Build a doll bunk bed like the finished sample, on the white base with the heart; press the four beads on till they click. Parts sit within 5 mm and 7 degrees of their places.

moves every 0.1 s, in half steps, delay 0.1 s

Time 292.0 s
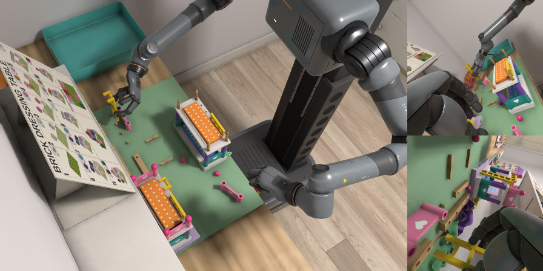C560 R447821465423541452553500415035t517520623i526572625m506572624r486543556e537774566 L562792380474594522574534442025t516474624i525433624m506433624r487460567e665758397

R572480577
R572482577
R574484575
R578484572
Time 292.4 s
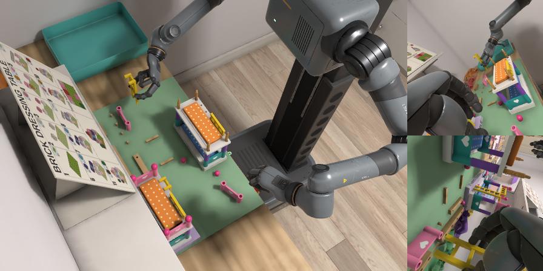C560 R464817482423541452553500415035t517520623i526572625m506572624r486543556e552769583 L561792380474594522574534442025t516474624i525433624m506433624r487460567e665758397

R582482565
R589482558500498500500
R596484540
R600486523
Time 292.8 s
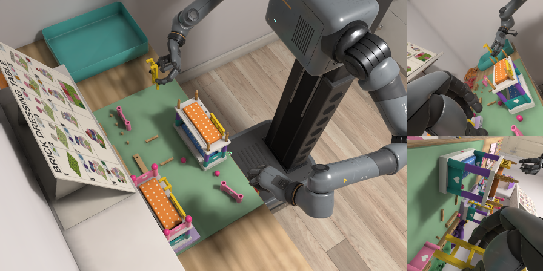C560 R483813495423542452553500415035t517520623i526572625m506572624r486543556e571760593 L562792380474594522574534442025t516474624i525433624m506433624r487460567e665758397

R603486504e572456524 L500500500
R604488488
R602492471
R600494462
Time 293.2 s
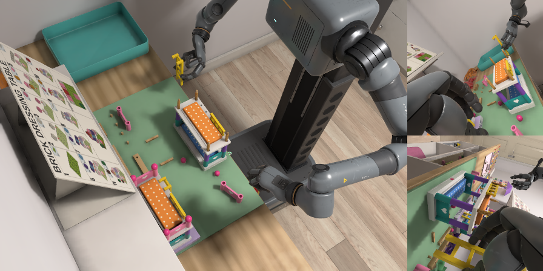C560 R502810495423542452553500415035t517520623i526572625m506572624r486543556e582753597 L562792380474594522574534442025t516474624i525433624m506433624r487460567e665758397

R593498457e544490493
R589502454e527494495
R580510453e533506483
R568520454
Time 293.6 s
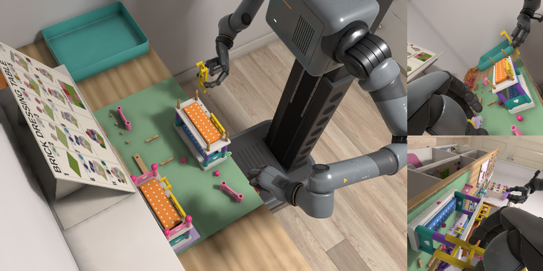C560 R525810485423542452553500415035t517520623i526572625m506572624r486543556e594751594 L562792380474594522574534442025t516474624i525433624m506433624r487460567e665757397

R546534454
R523544451
R498552449500498500500
R480554451
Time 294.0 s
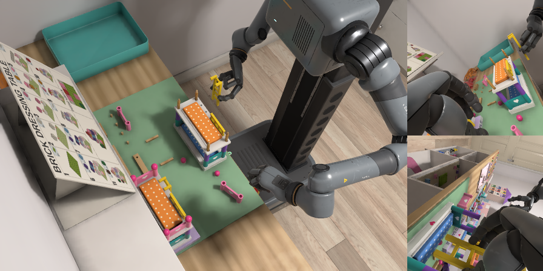C560 R533818474423541452553500415035t517520623i526572625m506572624r486543556e600760584 L562792380474594522574534442025t516474624i525433624m506433624r487460567e665757397

R476546460
R478536472
R482526481
R483520487
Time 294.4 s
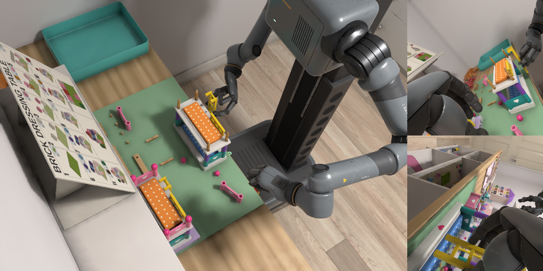C560 R529827467423541451553500416035t517520623i526572625m506572624r486543556e596768578 L561792380474594522574534442025t516474624i525433624m506433624r487460567e665757397

R488512492
hold
hold
hold
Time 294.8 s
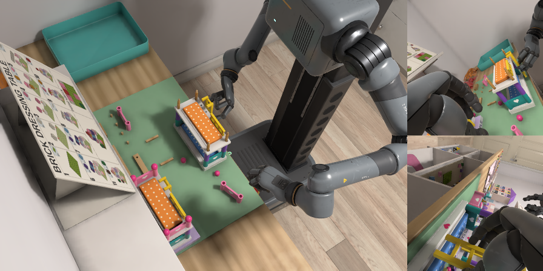C560 R527829465423541451554500416035t517520623i526572625m506572624r486543556e593771576 L561792380474594522574534442025t516474624i525433624m506433624r487460567e665757397

hold
hold
R498502498
R495506497
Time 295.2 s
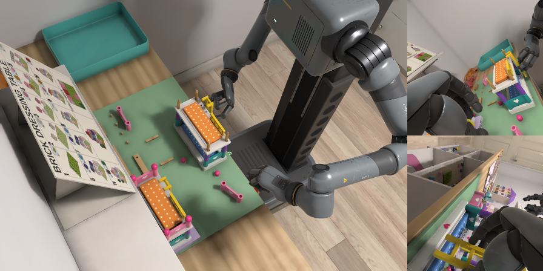C560 R527829465423541451554500416035t517520623i526572625m506572624r486543556e593771576 L562792380474594522574534442025t516474624i525433624m506433624r487460567e665757397

R495508495502502502500
R495508495
R495510497
R496510499
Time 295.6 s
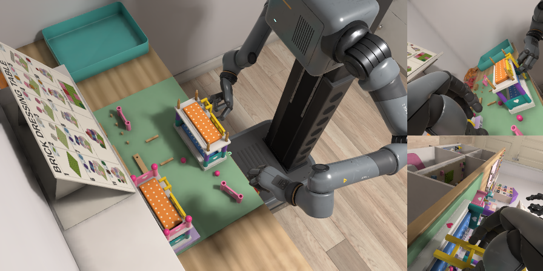C560 R525831464422541452553501415035t517520623i526572625m506572624r486543556e593772574 L562792380474594522574534442025t516474624i525433624m506433624r487460567e665757397

R498512502
R500512502
R502510500
R502510500
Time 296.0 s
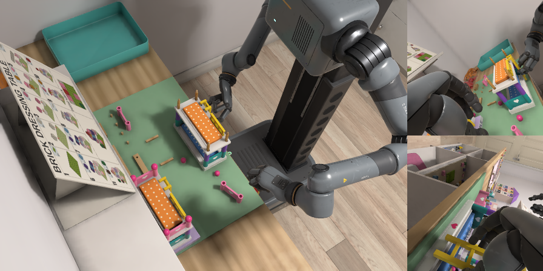C560 R525834464422541452553501415035t517520623i526572625m506572624r486543556e592773574 L561792380474594522574534442025t516474624i525433624m506433624r487460567e665757397

R500512500
R500512500
R500508500
hold
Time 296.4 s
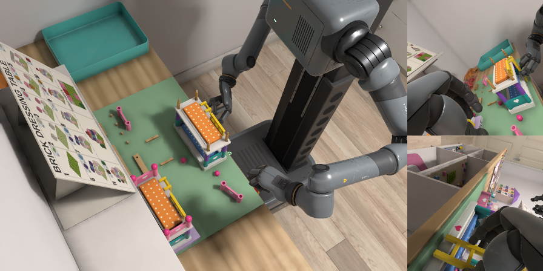C560 R525836464422541452553501415035t517520623i526572625m506572624r486543556e590773574 L562792380474594522574534442025t516474624i525433624m506433624r487460567e665757397

hold
Rt501513498i500493499m500494499
Rt500505500i500497500m500498500
Rt500499500i500501500m500501500
Rt500499500i500501500
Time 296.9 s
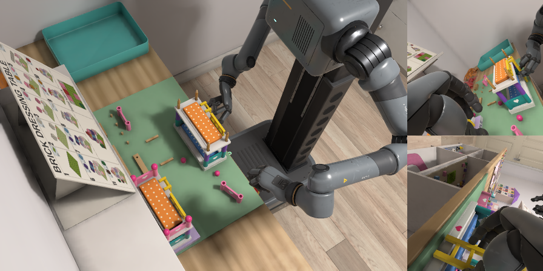C560 R525836464422541452553501415038t516518624i526573625m506573625r486543556e590773574 L562792380474594522574534442025t516474624i525433624m506433624r487460567e665757397

Rt500499500i500502500m500502500
Rt500498500i500502500m500502500
Rt500496500i500504500m500504500
Rt501497500r500499501
Rm500503500r500499505
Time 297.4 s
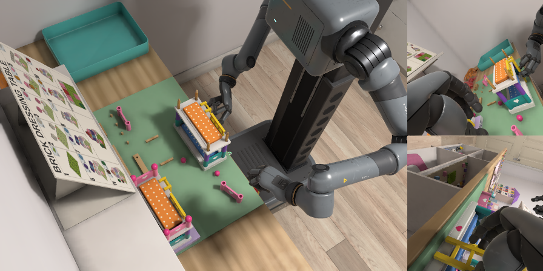C560 R525836464422541452553501415044t516516624i526576625m506576625r486543556e590773574 L562792380474594522574534442025t516474624i525433624m506433624r487460567e665757397

Ri500501500r500497506
Rt500501500i500501500r500498507
Rr500499505
Rr500500504
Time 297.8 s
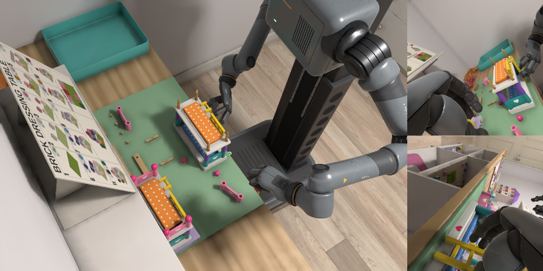C560 R525836464422541452553501415046t517515624i526578625m506578625r487540564e590773574 L562792380474594522574534442025t516474624i525433624m506433624r487460567e665757397

hold
hold
R512492510r500500501 L493502505498514498500t501503499i500497500m500497500
R524484518502500498500 L484506511497528496500
R524476526502502491500e545474509 L478512513495534495500t500502500
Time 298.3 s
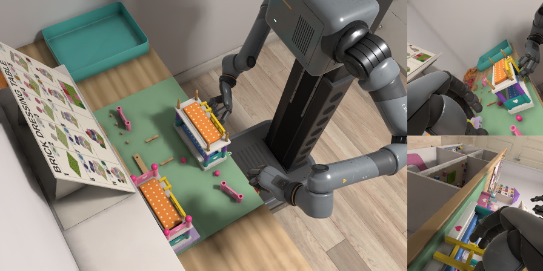C560 R526835465422541452553501415046t517516624i526578625m506578625r487540566e590773575 L561792380475594522572534439026t516474624i525433624m506432624r487460567e664757396

R513468532505502483500e550470506 L478518513495536495500
R497456545505502475500e545468509 L480522514493536495500
R481446557506504470500e530470517 L481524516493536495500
R468444564508506468500 L481524516493536495500
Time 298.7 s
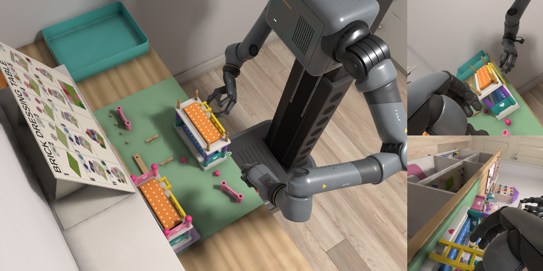C560 R529827474429554455551497414046t517516624i526578625m506578625r487540567e601765578 L557797384486596524551528419030t517476624i526430624m506430624r487460567e651757386

R463448562508504468500 L480522514493534495500
R472464542506502476500 L487516509495524497500
R484480522502502487500 L493508505498512500500
R492488510501502494500 L498504502498508500500
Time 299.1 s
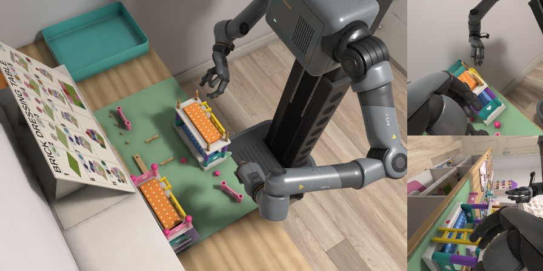C560 R523819485440569460548491413046t517516624i526578625m506578625r487540567e599762584 L553801386493597523533524409030t517476624i526430624m506430624r487460567e643758382

R494490509501502494500 L500504502498506500500
R492490510501502494500 L498504502498506500500
R490490512501500494500 L495506503498506500500
R490490512501500494500e495500503 L495506503498506498500
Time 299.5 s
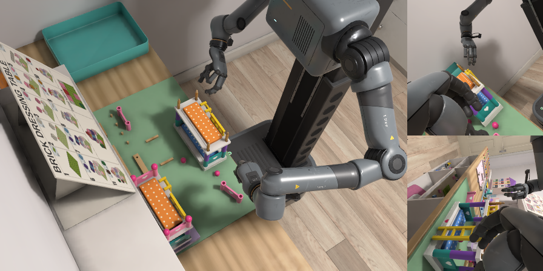C560 R522816487443572461547489412046t517516624i526578625m506578625r487540567e597761585 L553802387494597522528523407030t517476624i526430624m506430624r487460567e641758382

R490492510503502493500e489498506 L496504503498506498500
R488494511503504495500e437472551 L498504502500508500500
R490492510503502495500e372434593 L496504503500508500500
R489488516500500492500e335402594 L493506505498508500500
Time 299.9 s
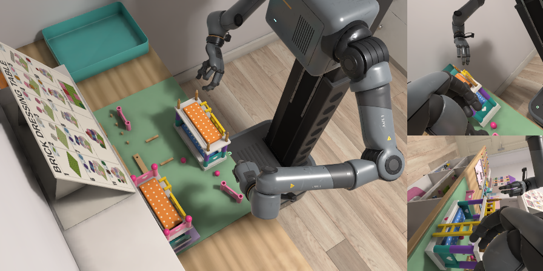C560 R520815489446576463545489411046t517516624i526578625m506578625r487540567e583755595 L553803387495598521523522405030t517476624i526430624m506430624r487460567e639758381

R478480523499500486500e332384568 L491510508496512499500
R471476526500502482500e351380538 L491514508496518499500
R469474527502502479500 L491514506496520499500
R468474525502502479500 L493514504496520499500
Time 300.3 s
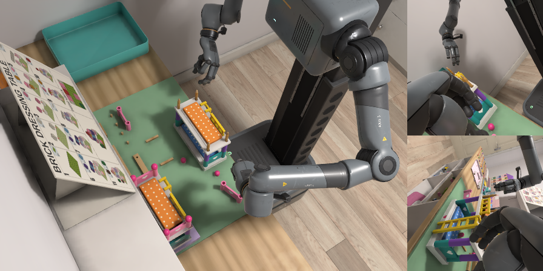C560 R516811493453580464543485411046t517516624i526578625m506578625r487540567e558736605 L551805389498598519515520403030t517476624i526430624m506430624r487460567e636759381

R467474521502502481500 L493512505496518501500
R467478517501502484500 L493512507496518501500
R465480517501502484500e417392453 L491512508496518501500
R459478518503502483500e440416455 L491514506496518499500
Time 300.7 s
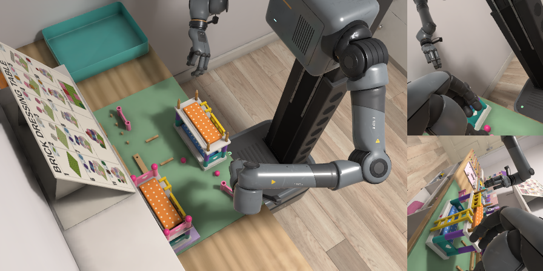C560 R508805498465587465539479410046t517516624i526578625m506578625r487540567e532707598 L549808390500599516499516401030t517476624i526430624m506430624r487460567e629759380

R454474517503502483500 L493514505496518499500
R456474517500502482500 L493514507496518501500
R459476518500502480500 L492514510496520501500
R447472521501504473500 L488518511494526501500e470490492
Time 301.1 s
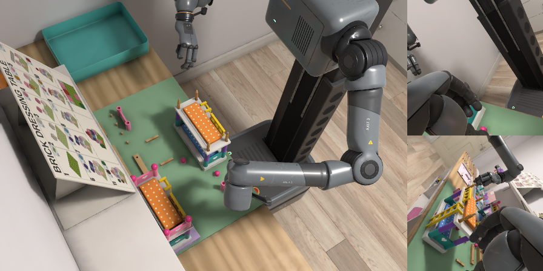C560 R499800502476591467535476409046t517516624i526578625m506578625r487540567e528699594 L548812391503599513486514402030t517476624i526430624m506430624r487460567e623760380

R429466524500504467500 L488524511492532502500e464482485
R424466527499504465500 L486528511493534504500e461486489
R430472528502504467500 L486528511493536504500e460486492
R446482525501504473500 L488528513493536504500e460488496
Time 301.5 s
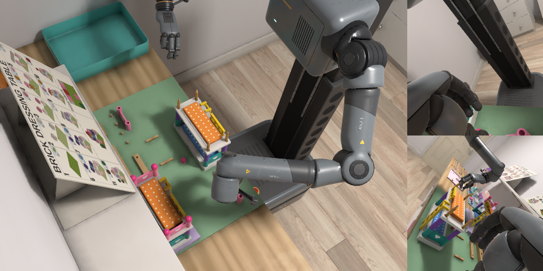C560 R487794507494594467527470409046t517516624i526578625m506578625r487540567e527702594 L545816393503600509466509407030t517476624i526430624m506430624r487460567e617758378

R461492520500504480500 L490528510493536504500
R478498513500502488500 L492528510493536505500
L492528510493536505500e470500504
L495522505496524503500e479494498
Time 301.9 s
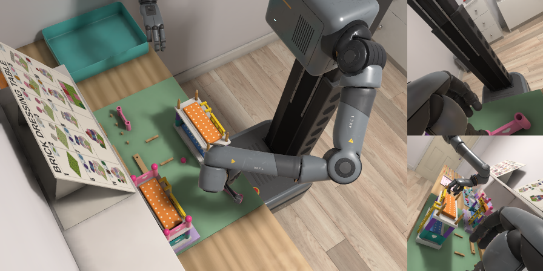C560 R478792511508594467520466408046t517516624i526578625m506578625r487540567e524708593 L542823395501600502438502421030t517476624i526430624m506430624r487460567e608757378

L498508500498510502500
L500500500
L500500502500500500500
L500500502
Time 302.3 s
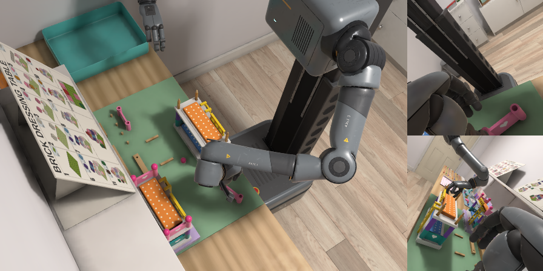C560 R478792511508594467520466408046t517516624i526578625m506578625r487540567e524708593 L542825396500600501432501426030t517476624i526430624m506430624r487460567e607756378

L500500500
L507512496
L517530495
L523544493
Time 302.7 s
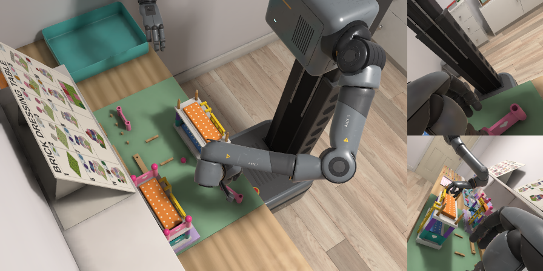C560 R478792511508594467520466408046t517516624i526578625m506578625r487540567e524708593 L543827396501600501432501426030t517476624i526430624m506430624r487460567e608757378

L521550492
L517548495
L508542498
L502534500
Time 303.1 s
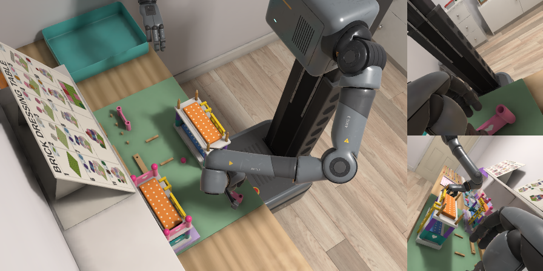C560 R478792511508594467520466408046t517516624i526578625m506578625r487540567e524708593 L547837394501600501433501426030t517476624i526430624m506430624r487460567e609760380

L502528500
L502516500
hold
L500500500
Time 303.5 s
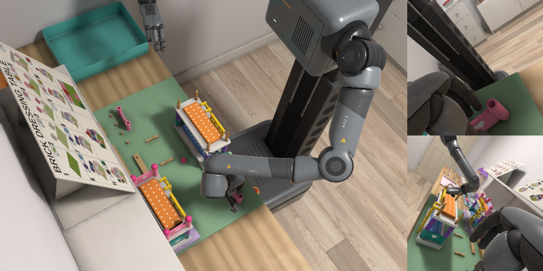C560 R478792511508594467520466408046t517516624i526578625m506578625r487540567e524708593 L547842394501600501432501426030t517476624i526430624m506430624r487460567e608761381

hold
Lt500498500
Lt500494500i500504500m500504500
hold
Lt500495500i500504500m500504500
Lt500496500i500504500m500504500
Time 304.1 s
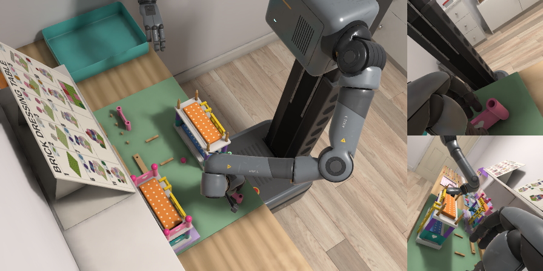C560 R478792511508594467520466408046t517516624i526578625m506578625r487540567e524708593 L547842394501600501432501426023t517472624i525433624m506432624r487460567e608761381

Lt500496500i500504500m500504500
Lt500496500i500504500m500504500
Lt500496500i500505500m500504500
Lt500496500i500505500m500504500
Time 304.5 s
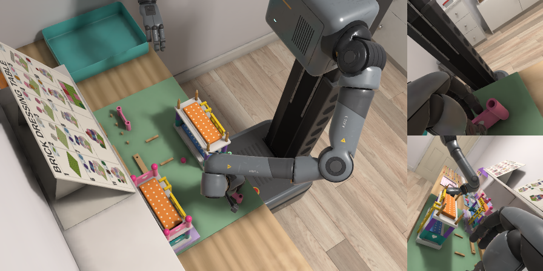C560 R478792511508594467520466408046t517516624i526578625m506578625r487540567e524708593 L547842394500600501432501426013t517467624i525438625m506438624r487460567e608761381

Lt500495500i500505500m500504500
Lt500495500i500505500m500504500
Lt500495500i500505500m500505500
Lt500500499i500500499m500505500
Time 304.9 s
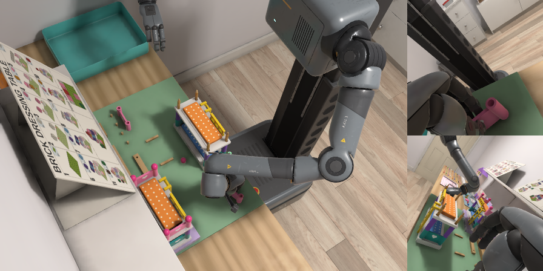C560 R478792511508594467520466408046t517516624i526578625m506578625r487540567e524708593 L547842394500600501432501426004t516463624i524443625m506442625r487460567e608761381

Lt501493498i500503499m500502499
Lt502485495i499506498m500504498r500500497
Lt503478492i499510496m500506496
Li499511496m500507496r500500497
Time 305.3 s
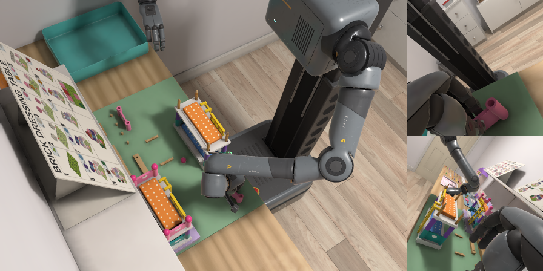C560 R478792511508594467520466408046t517516624i526578625m506578625r487540567e524708593 L547842394501600501433501426002t517461624i524443625m506444625r487460565e608761381

L500490500500498500500i499512495m500508495r500500497
L500476502500494500500i499512496r500500497
L497460507500482500500m500508496r500500497
L494446513500472500500r500500497
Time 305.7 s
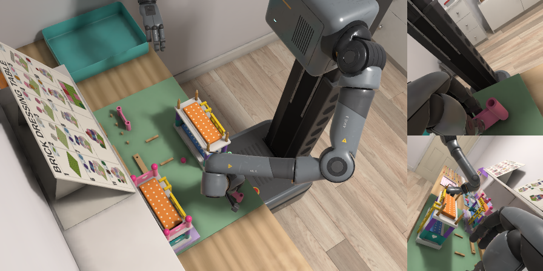C560 R478792511508594467520466408046t517516624i526578625m506578625r487540567e524708593 L547839395501600501435501424001t517461624i524444625m506444624r487460561e610760380

L491440518500466500500
L489440525502462500500r500499497
L487442527502462500500
L485444529500462500500
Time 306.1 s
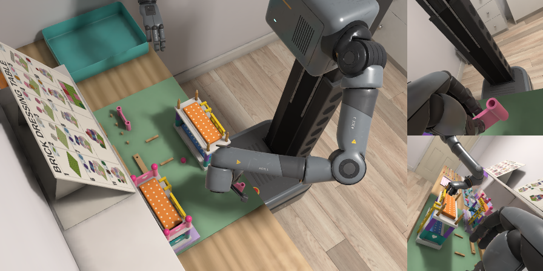C560 R478792511508594467520466408046t517516624i526578625m506578625r487540567e524708593 L545826399500600501457501410001t516461624i524444625m506444624r487459558e616757377

L486446531500462500500r500499499
L486446531500462500500
L486446533502464500500
L485446536502464500500
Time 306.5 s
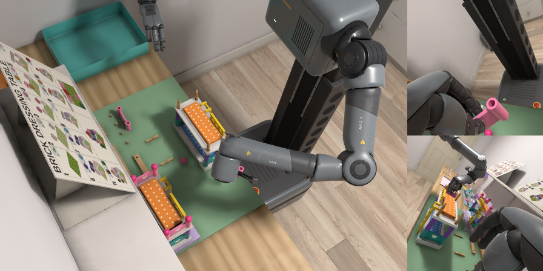C560 R478792511508594467520466408046t517516624i526578625m506578625r487540567e524708593 L542814406500600500484500401001t516461624i524444625m506444624r487458557e621756377

L485448536500462500500
L485450536500462500500
L485452538502462500500
L483450538500462500500
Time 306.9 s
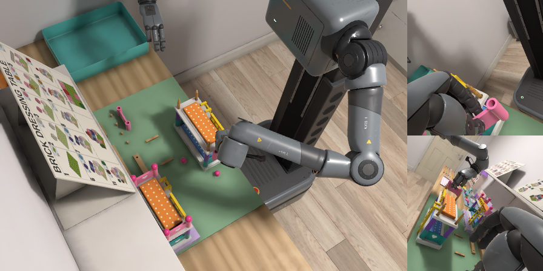C560 R478792511508594467520466408046t517516624i526578625m506578625r487540567e524708593 L539804412501600500509500400001t516461624i524444625m506444624r486458557e624756376

L482452540500464500500
L482456540500464500500
L485468536502468500500
L487482529502476502500
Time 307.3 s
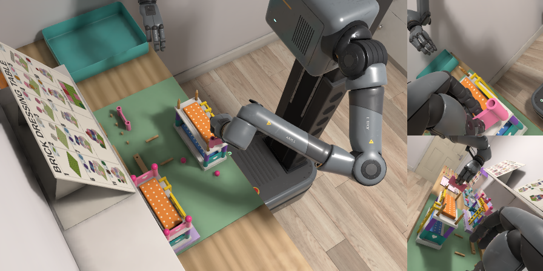C560 R478792511508594467520466408046t517516624i526578625m506578625r487540567e524708593 L534793422501600500539500408001t516461624i524444625m506444624r486458557e625756377

L492492520500486502500
L496498509500494500500
hold
L500500498
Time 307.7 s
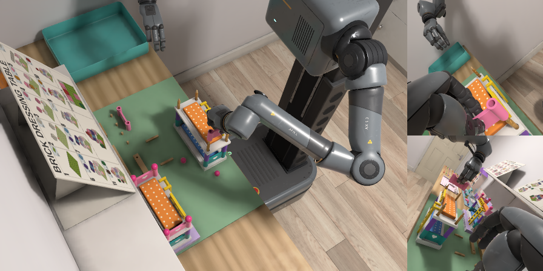C560 R478792511508594467520466408046t517516624i526578625m506578625r487540567e524708593 L533791425501600500547500412001t516461624i524444625m506444624r486458557e625757377

hold
L502504498502500500500
L500508498504498499500
L499510496506498499500
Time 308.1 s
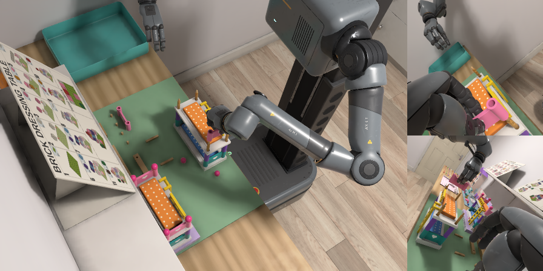C560 R478792511508594467520466408046t517516624i526578625m506578625r487540567e524708593 L533792425501600502548501412001t516461624i524444625m506444624r486458557e626757378

L499512496506498501500
L499512496506498501500
L499512496504498499500
L500510498
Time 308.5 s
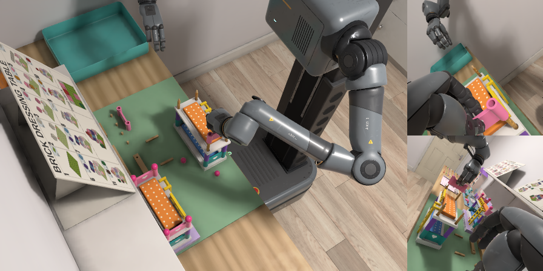C560 R478792511508594467520466408046t517516624i526578625m506578625r487540567e524708593 L533795424501600506549505413001t516461624i524444625m506444624r486458557e627758378

L500512500
L500512500
L500512500
L500510500
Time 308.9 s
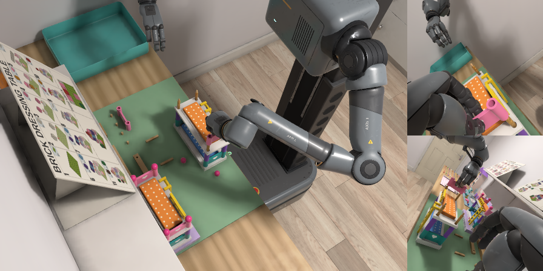C560 R478792511508594467520466408046t517516624i526578625m506578625r487540567e524708593 L532797424501600506549505413001t516461624i524444625m506444624r486458557e627759379

L502510502
L502512502
L500512500
L500512500
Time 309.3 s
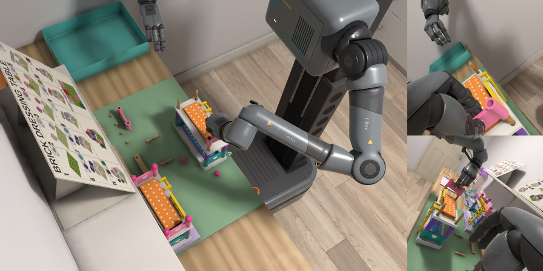C560 R478792511508594467520466408046t517516624i526578625m506578625r487540567e524708593 L533799424501600506549505413001t516461624i524444625m506444624r486458557e627760379

L500512500500498500500
L500512500
L500512500500498500500i499513495m500507497r500499500
L500510500500498500500
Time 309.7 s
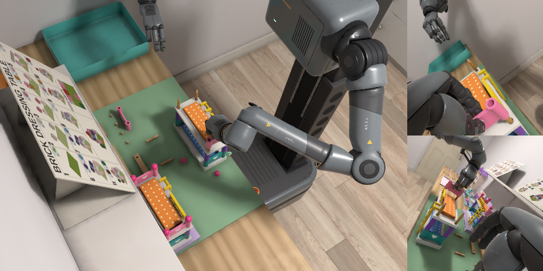C560 R478792511508594467520466408046t517516624i526578625m506578625r487540567e524708593 L533802424501600506550505414001t516461624i524444625m506444624r486458557e628760380

L500510500
L500512500498498500500
L500512500
L500510500
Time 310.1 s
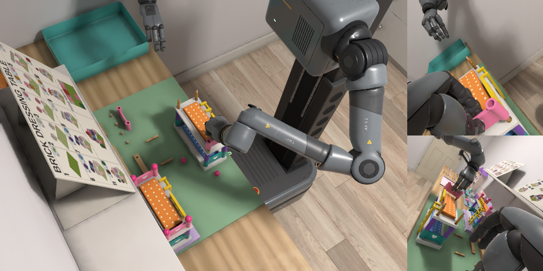C560 R478792511508594467520466408046t517516624i526578625m506578625r487540567e524708593 L532804424501600506551504414001t516461624i524444625m506444624r486457557e628761381

L500510500
L500512500
L500512498
L500512498
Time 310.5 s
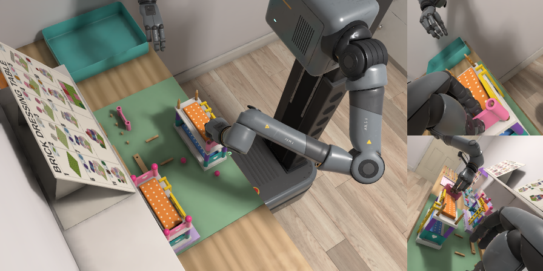C560 R478792511508594467520466408046t517516624i526578625m506578625r487540567e524708593 L532807425501600506551504414001t516461624i524444625m506444624r486457557e628762381

L500512500
L500512502
L500508500
L500500500
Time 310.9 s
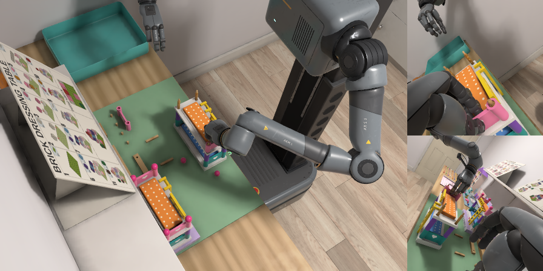C560 R478792511508594467520466408046t517516624i526578625m506578625r487540567e524708593 L532809425501600506552504414000t516461624i524444625m506444624r486457557e628762382

hold
hold
hold
hold
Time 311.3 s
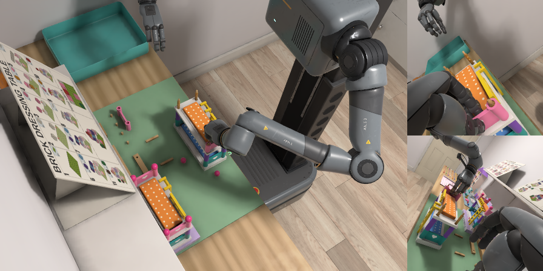C560 R478792511508594467520466408046t517516624i526578625m506578625r487540567e524708593 L532809425501600506552504414001t516461624i524444625m506444624r486457557e628762382

hold
Lt503482493i499512495
Lt501492498i500505498m500503499
L502500500t500501500i500499500m500499500
Lt500501500i500499500
Lt500501500i500498500m500498500
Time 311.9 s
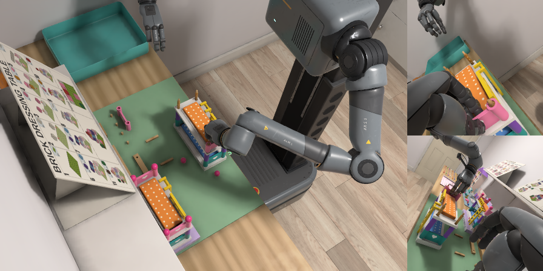C560 R478792511508594467520466408046t517516624i526578625m506578625r487540567e524708593 L532809424501600506552504414004t516463624i524442625m506442624r486457557e628762382

Lt500502500i500498500m500498500
Lt500504500i500496500m500496500
Lt500510499i501492499m500491500r500502504
Lt501508499m500493500r500503506
Lt501505500m500496500r500502507
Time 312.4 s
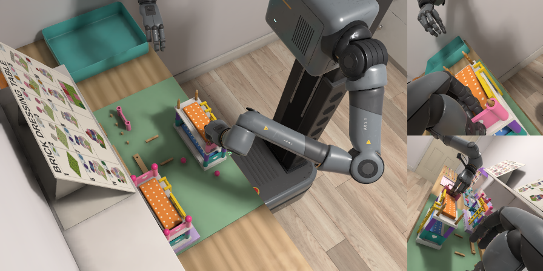C560 R478792511508594467520466408046t517516624i526578625m506578625r487540567e524708593 L532809424501600506552504414017t516469624i525437625m506436624r487458559e628762382

Lr500501506
hold
hold
R494498491502508500500t500504500i500496500m500496500 L500484500r500500501
